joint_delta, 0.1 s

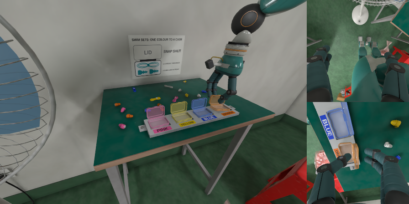R joints 96 118 -122 120 93 -49 50, 264 -499 48, 4 5 -100, 81 -59 0, 31, tips 0 -25 145, 12 24 147, -12 23 147. L joints 152 79 -109 138 -49 76 -15, 259 169 317, 0 0 -100, 0 -100 0, 126, tips 0 75 145, 12 -74 147, -12 -74 147. Torso joints 472. Base. Head -45 31. Camera 172 -64 246, 61 -61 -51, -71 -71 0

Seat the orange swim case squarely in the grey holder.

R496495497498497508503501t500499500i500500500m500500500 B500500500
